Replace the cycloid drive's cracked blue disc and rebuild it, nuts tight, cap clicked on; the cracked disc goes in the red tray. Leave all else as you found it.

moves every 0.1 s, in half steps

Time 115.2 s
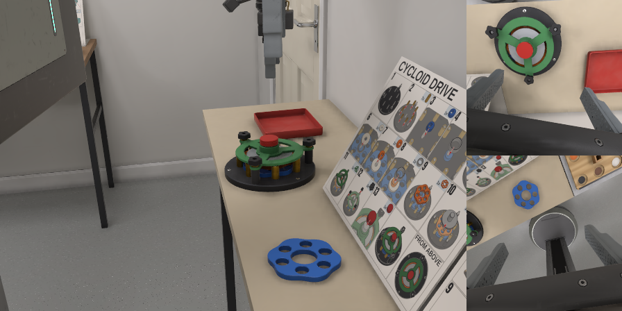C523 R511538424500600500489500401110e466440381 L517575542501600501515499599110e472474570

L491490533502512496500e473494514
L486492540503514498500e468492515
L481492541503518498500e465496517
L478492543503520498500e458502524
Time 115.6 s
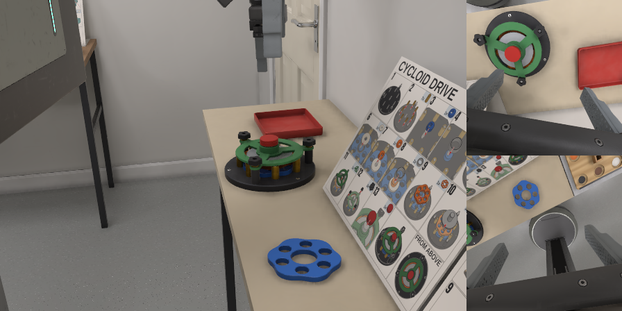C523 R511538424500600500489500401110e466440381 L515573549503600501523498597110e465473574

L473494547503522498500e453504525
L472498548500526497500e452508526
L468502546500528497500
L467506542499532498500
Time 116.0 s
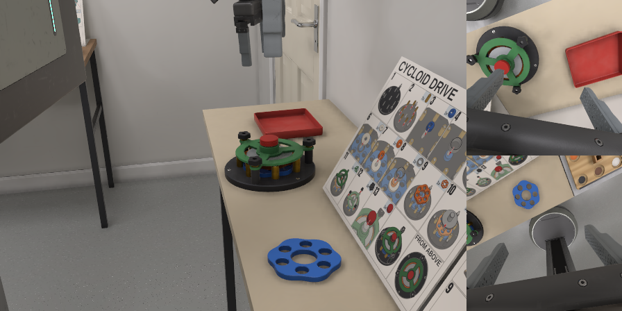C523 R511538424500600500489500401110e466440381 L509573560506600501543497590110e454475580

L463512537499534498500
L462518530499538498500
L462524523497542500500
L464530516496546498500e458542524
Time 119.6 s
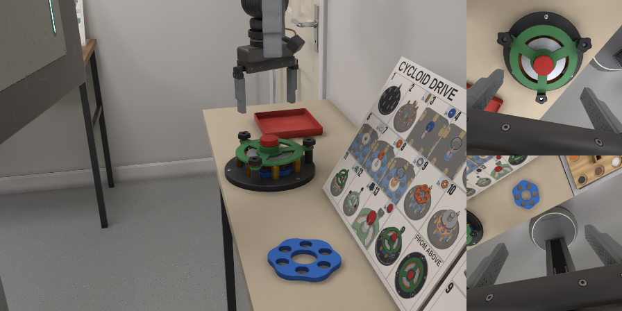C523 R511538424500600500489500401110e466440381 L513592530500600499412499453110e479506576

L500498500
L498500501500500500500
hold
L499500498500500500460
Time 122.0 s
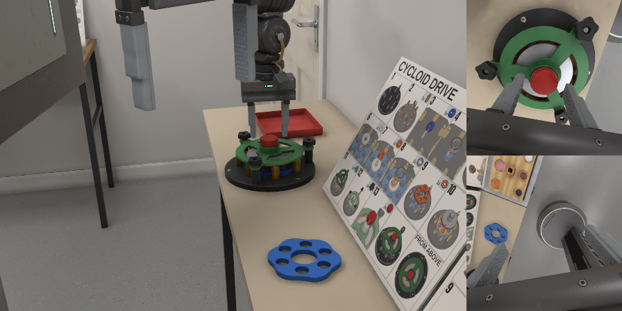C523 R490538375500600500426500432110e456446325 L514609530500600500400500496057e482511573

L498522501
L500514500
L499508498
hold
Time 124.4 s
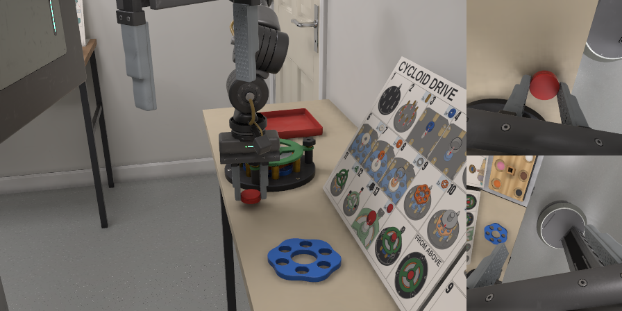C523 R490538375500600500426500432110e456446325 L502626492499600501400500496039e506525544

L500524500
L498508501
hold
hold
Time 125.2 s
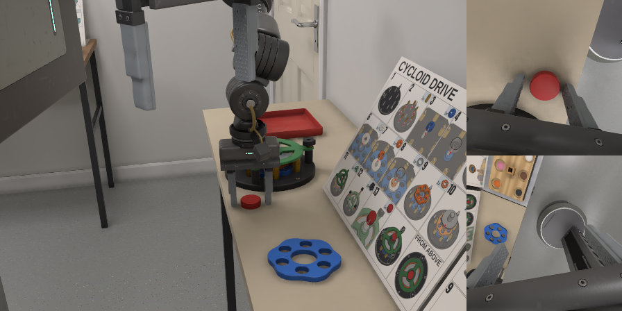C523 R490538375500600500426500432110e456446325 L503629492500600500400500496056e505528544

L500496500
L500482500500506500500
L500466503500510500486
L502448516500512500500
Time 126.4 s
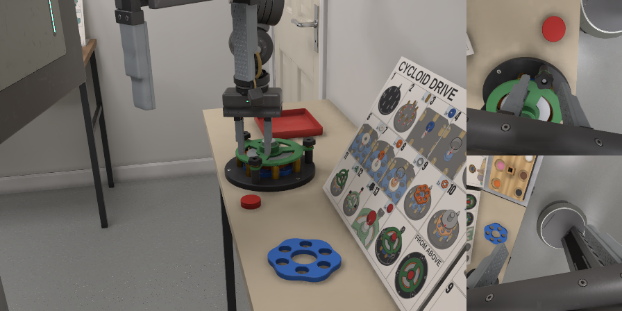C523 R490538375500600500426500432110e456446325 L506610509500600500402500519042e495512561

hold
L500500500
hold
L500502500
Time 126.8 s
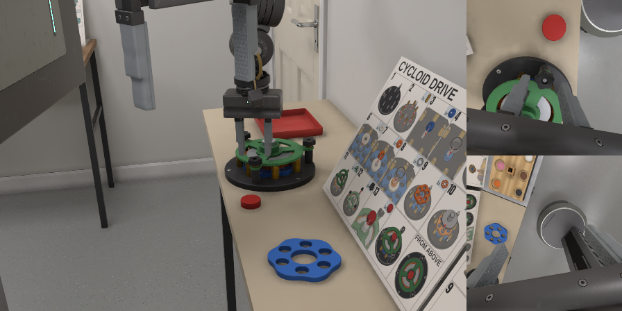C523 R490538375500600500426500432110e456446325 L506610509500600500402500519042e494513562

L499514498
L499524498
L500526500
L500520500
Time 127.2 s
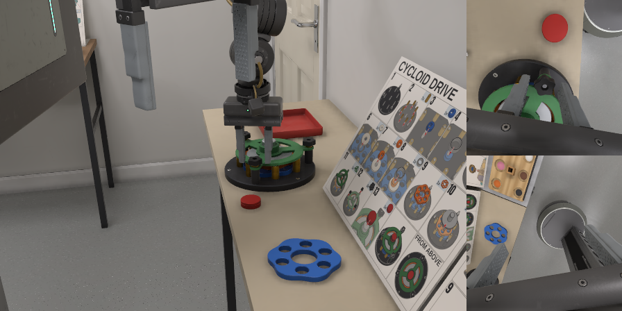C523 R490538375500600500426500432110e456446325 L506615509500600500402500519042e495516561

L500512500
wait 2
L499500498500500500460
L500500500500500500460
L500500500500500500460
hold
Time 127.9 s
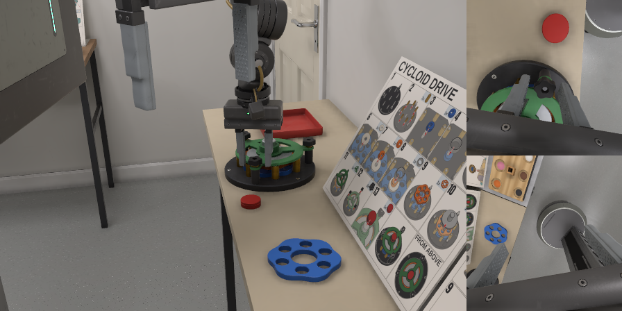C523 R490538375500600500426500432110e456446325 L506616509500600500402500519042e495517561

hold
hold
L500500500500500500464
hold
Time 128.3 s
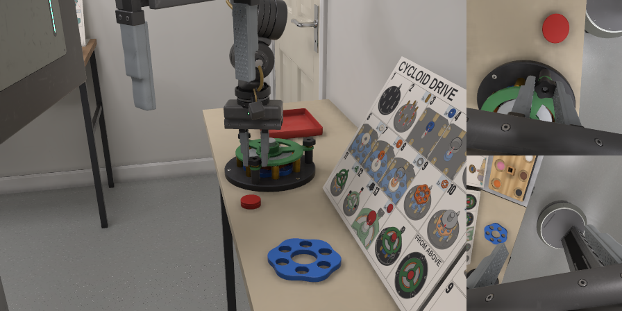C523 R490538375500600500426500432110e456446325 L506616509500600500402500518027e495517561

L498500501500492500500
L498500501500454500500
L498500501500412500500e500500500
L498500501500388500500
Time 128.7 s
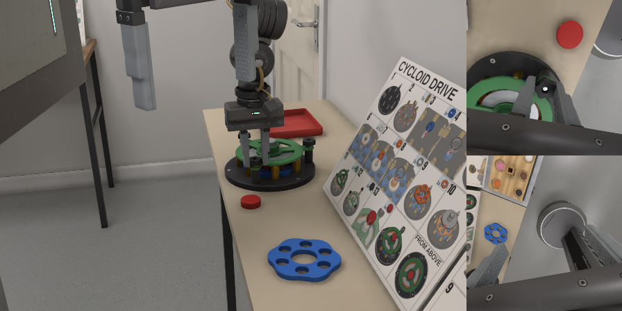C523 R490538375500600500426500432110e456446325 L506616509500600500401500486026e495517561

L498500501500386500500
L497500500500384500500e498504504
L497500500500384500500
L497500500500384500500
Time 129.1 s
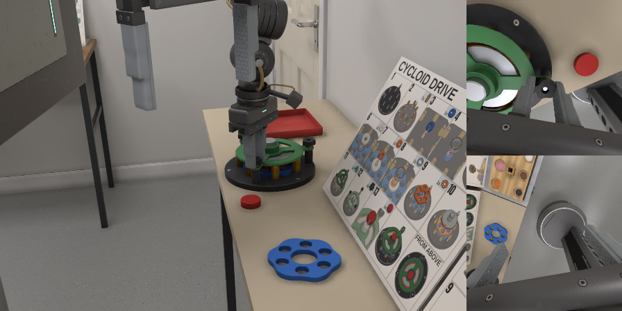C523 R490538375500600500426500432110e456446325 L506616510500600500444500417026e495518561

L497500500500392500512e498500504
L497500500500432500500
hold
hold
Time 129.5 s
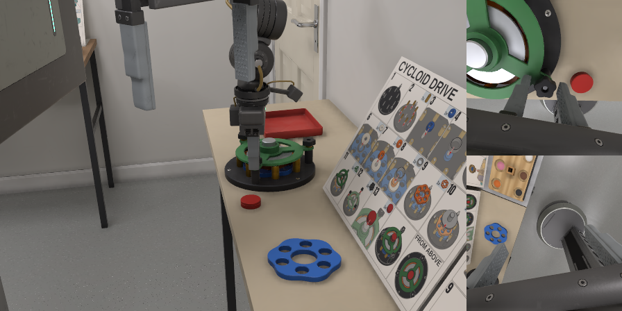C523 R490538375500600500426500432110e456446325 L505616510500600500492500400038e494518562

L499498498
L483498491
L469498481
L470498472
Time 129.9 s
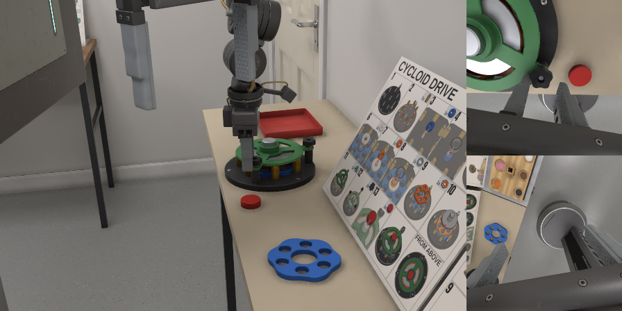C523 R490538375500600500426500432110e456446325 L502615508500600500492500400038e495518561

L481500467
L495500458
L509500460
L524498473
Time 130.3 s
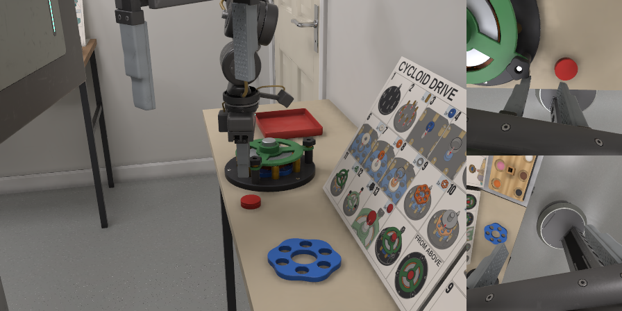C523 R490538375500600500426500432110e456446325 L500615500500600500492500400039e500519555

L536498487
L542500498
L542500505
L532500518
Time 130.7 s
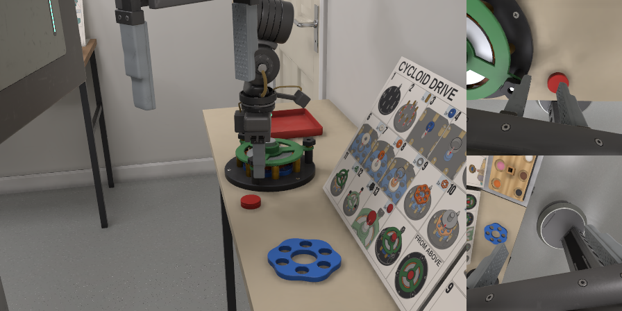C523 R490538375500600500426500432110e456446325 L509615499499600500492500400038e501519552

L522498531
L504500537
L490500539
L474500528
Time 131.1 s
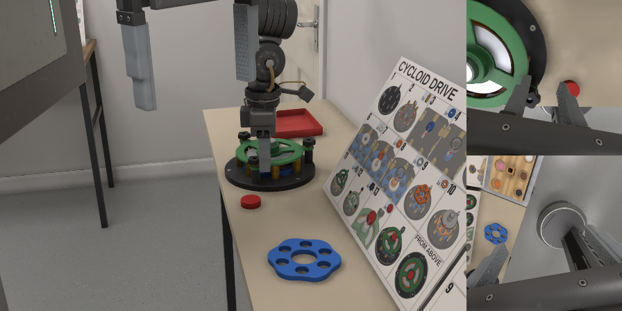C523 R490538375500600500426500432110e456446325 L510615506500600500491500400039e498518558

L458500518e485494520
L451500503
L458498495
L468498482
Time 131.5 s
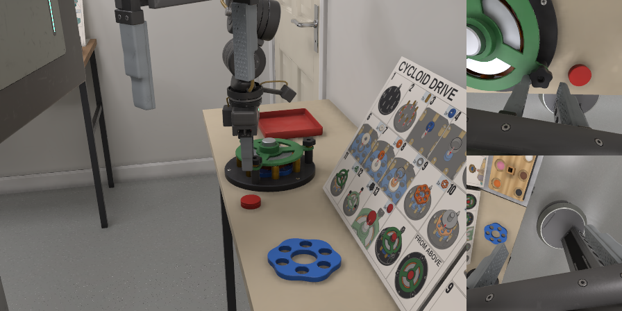C523 R490538375500600500426500432110e456446325 L501615507500600501492501400039e495518560

L479500468
L496500460
L510500461
L524498473
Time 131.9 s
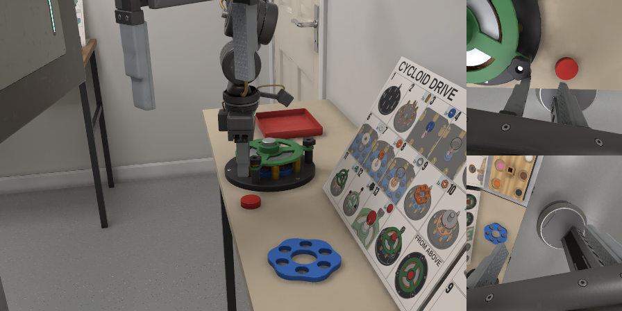C523 R490538375500600500426500432110e456446325 L500615501499600501492501400039e500519555

L536498484499500498500
L543500496
L542500505
L532500518
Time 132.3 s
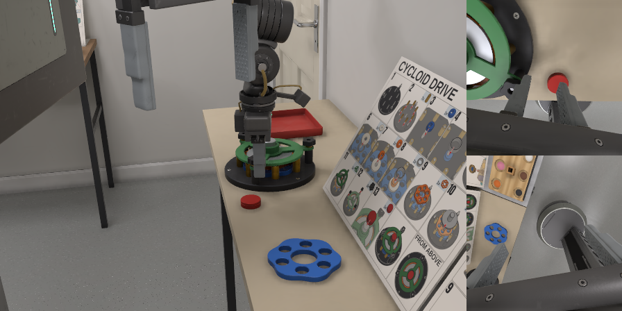C523 R490538375500600500426500432110e456446325 L508615499500600500492500400038e501519553

L521498529
L504498537
L491500540
L475500530
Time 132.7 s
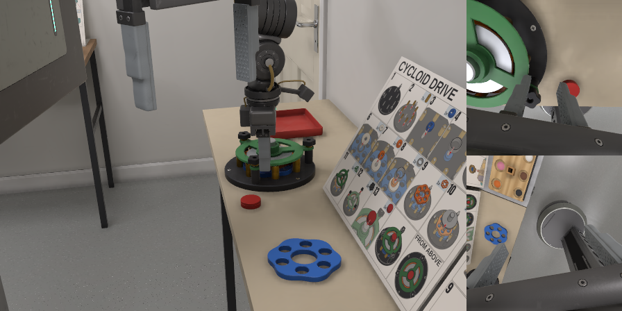C523 R490538375500600500426500432110e456446325 L511615505501600500492500400038e497518558

L458500515e487496516
L453500502
L458498495
L465500482
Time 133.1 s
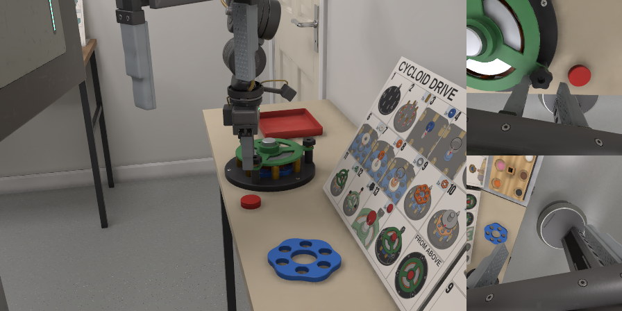C523 R490538375500600500426500432110e457445325 L502615508500600500492500400039e495518561

L478500466
L493500459
L510498461
L524498473
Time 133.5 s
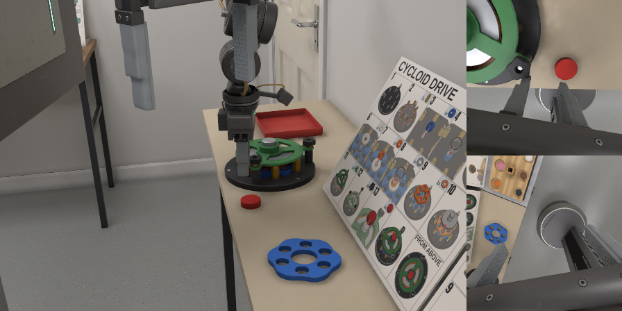C523 R490538375500600500426500432110e457445325 L500615500500600500492500400039e499519555

L537498486
L543500496
L542500505
L531500516
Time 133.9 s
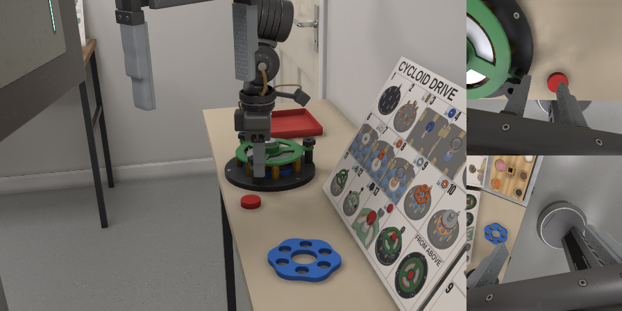C523 R490538375500600500426500432110e456445325 L509615499500600500492500400038e501519553

L522498531
L506500539
L490500539
L474500528e480494526
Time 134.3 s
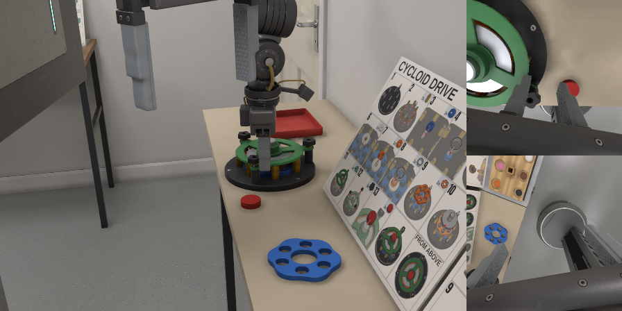C523 R490538375500600500426500432110e456445325 L510614506501600500492500400039e497518558

L460500517e487494516
L453500502
L455498495
L465498482
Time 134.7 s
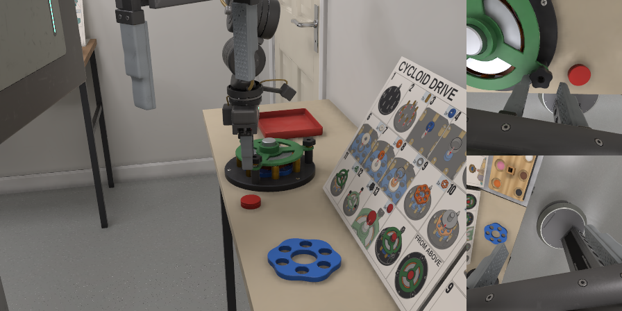C523 R490538375500600500426500432110e456446325 L501614507500600500492500400039e495518561

L479500468
L496500460
L509500460
L524498473
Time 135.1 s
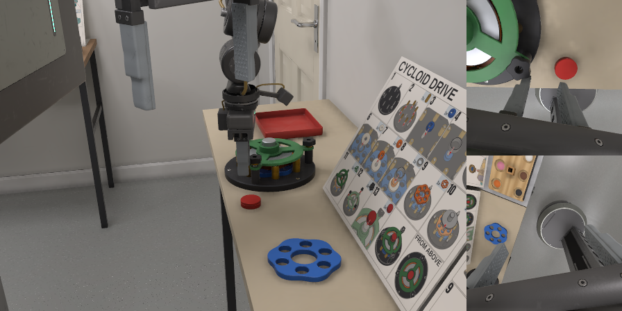C523 R490538375500600500426500432110e456446325 L500614501500600500492500400039e500519555

L537498486
L543498496
L542500505
L531500516
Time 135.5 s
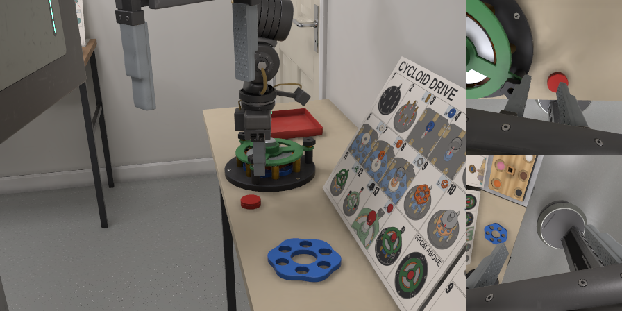C523 R490538375500600500426500432110e456446325 L509614499500600500492500400038e501518553

L519500531
L506500539
L492500542
L476500537
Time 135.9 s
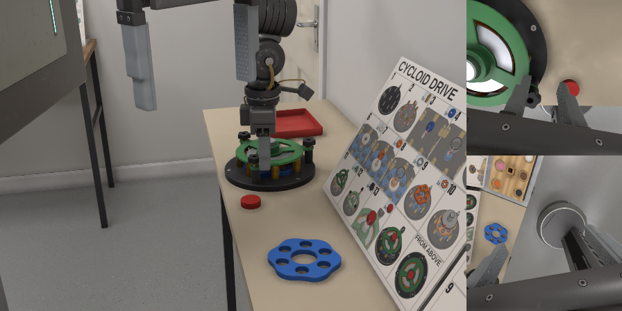C523 R490538375500600500426500432110e456446325 L511614505501600500492500400038e497518558

L461500528
L473500514e487496516
L491500505
hold
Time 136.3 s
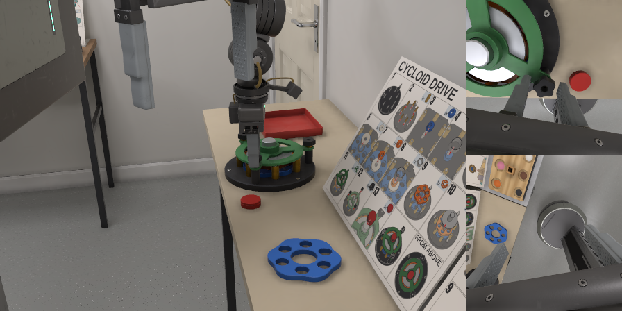C523 R490538375500600500426500432110e456446325 L505614509500600500492500400038e494517562

hold
L500500500500500500462
hold
hold
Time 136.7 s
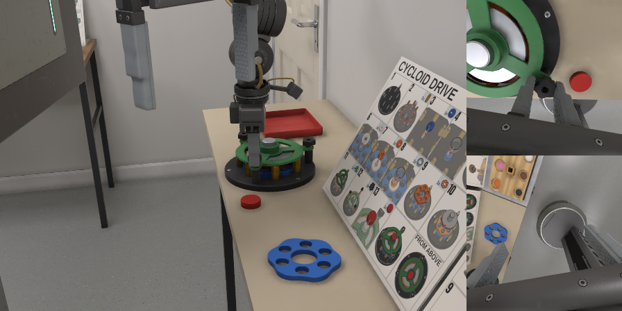C523 R490538375500600500426500432110e456446325 L506614510500600500492500400027e494517562

L499500498
L499500498500492500500
L499500498500454500500
L499500498500410500500
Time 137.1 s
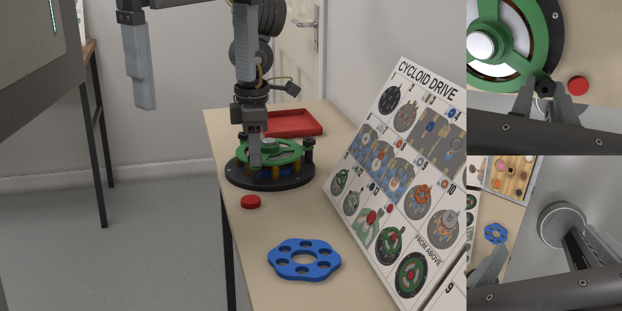C523 R490538375500600500426500432110e456446325 L505614510500600500505500400027e494517562

L499500498500388500500e502502499
L499500498500392500500
L499496498500432500500
L499494498500474500500
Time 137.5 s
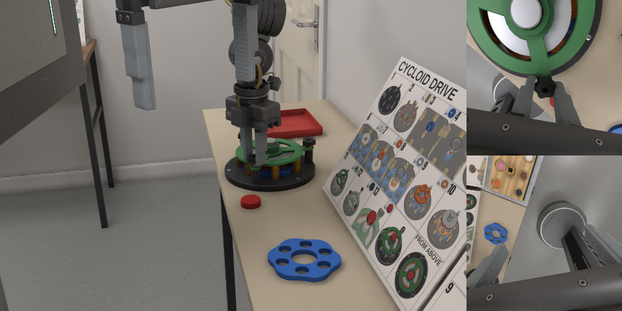C523 R490538375500600500426500432110e456446325 L505614509500600501568500427027e494518562

hold
hold
hold
L500486497498510501500
L501472492498520501500
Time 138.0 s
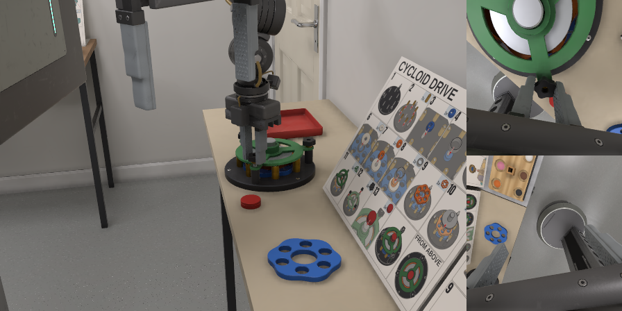C523 R490538375500600500426500432110e456446325 L505613509500600500567500426027e494517562

L505470471500526500500
L509480447502526499500
L516504423500526500500
L519526405500526500500e563514409
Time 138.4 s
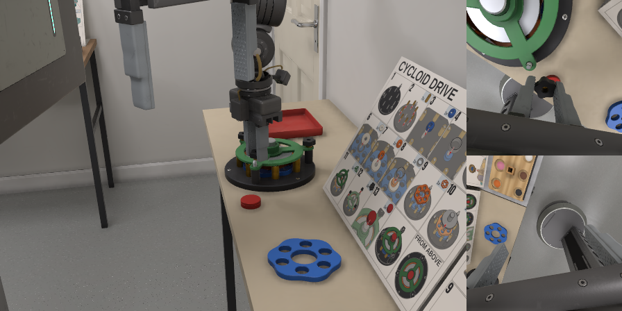C523 R490538375500600500426500432110e456446325 L507609499500600500552500415027e501516554

L519542398500524500500
L517550402500524500500
L514558415500524500500
L510560433499526498500
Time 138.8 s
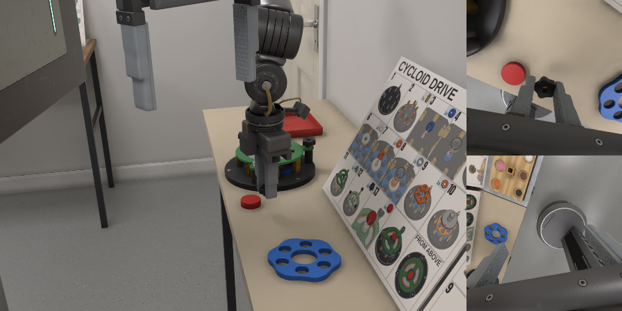C523 R490538375500600500426500432110e456446325 L510618481499600501538501407027e511523532

L506554462499526498500
L503544485499522498500
L500524497499514498500
L500506500
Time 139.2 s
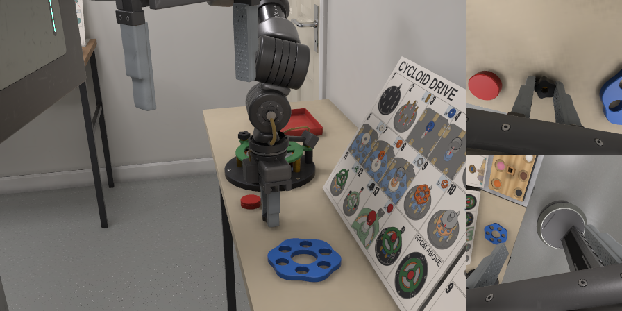C523 R490538375500600500426500432110e456446325 L511629474500600501522501402027e512530526

hold
hold
L500502500501500502515
hold
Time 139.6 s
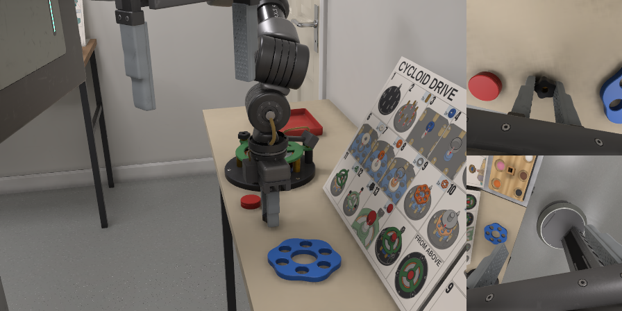C523 R490538375500600500426500432110e456446325 L511629474500600500520500402028e512530526

hold
hold
L500496500
L500480500
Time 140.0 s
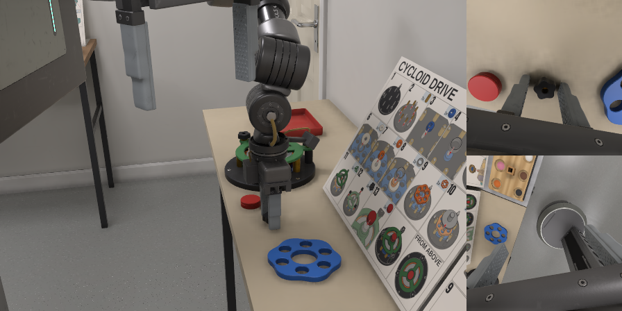C523 R490538375500600500426500432110e456446325 L511629474500600501520501402042e512530526

L501464504499502498500
L509452524
L519450549500504500500e487454548
L530456573e479452563
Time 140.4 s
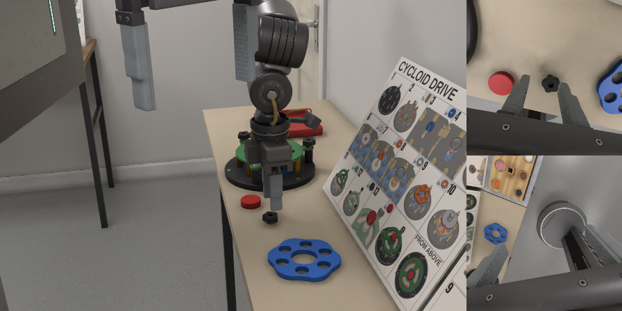C523 R490538375500600500426500432110e456446325 L513620478501600500519500402042e511523532

L536466589
L538472595500502500500
L539474597500504500500
L539476597
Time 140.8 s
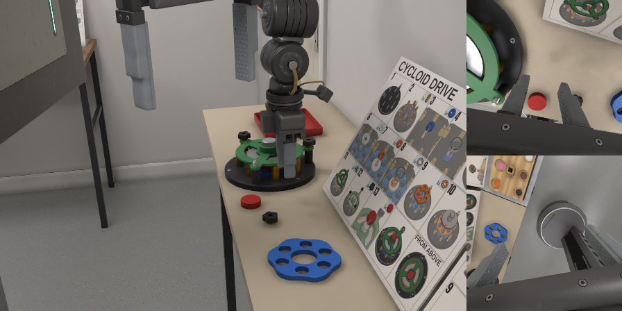C523 R490538375500600500426500432110e456446325 L521613498500600500517500401042e504516548

L537476598501502502500
L539476597
L539478597500504500500e464478544
L537484591e469482535
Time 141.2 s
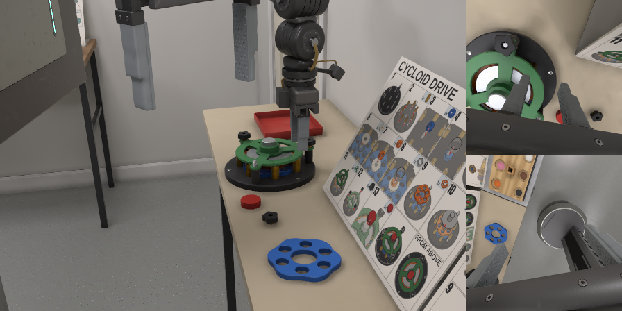C523 R490538375500600500426500432110e456446325 L530608518500600500515500401042e496512560

L532492582502502499500e477488526
L523508561502502499500
L516518539
L507518518500502500500
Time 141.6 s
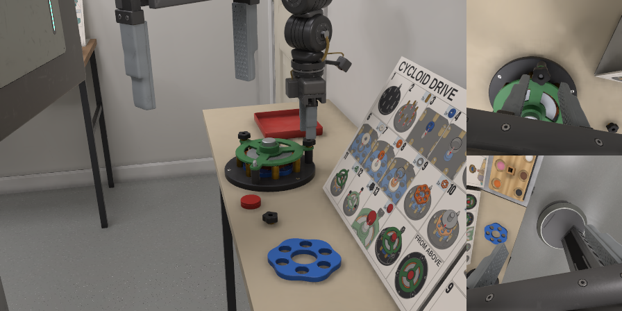C523 R490538375500600500426500432110e457445325 L535609532500600500513500401042e492511564

hold
hold
hold
hold
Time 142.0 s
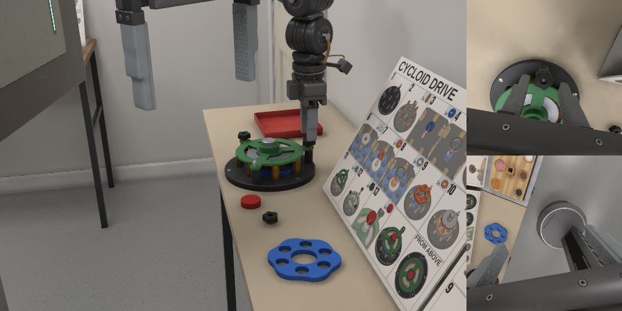C523 R490538375500600500426500432110e456445325 L536610532500600500513500401042e492512564

L500512500500498500500
L501524502500496500500
L501528502
L500522500
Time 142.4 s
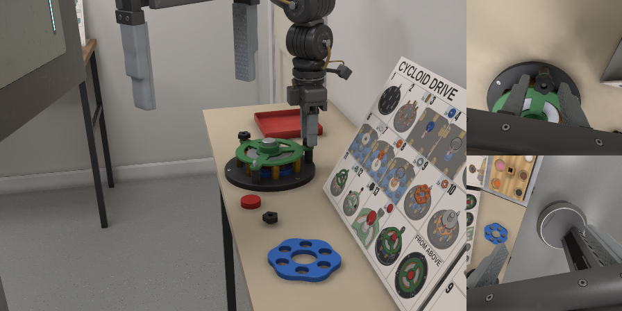C523 R490538375500600500426500432110e456445325 L536614532500600500514500401042e493514563

hold
hold
L500500500
L500500500500500500460
L500500500500500500460
